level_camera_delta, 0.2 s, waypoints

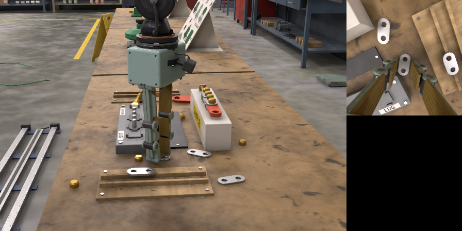R -35 418 941, 0 100 0, -48 0 -88, 35. Camera 1303, 0 34 94, 100 0 0

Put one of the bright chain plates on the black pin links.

R500501500500500500490
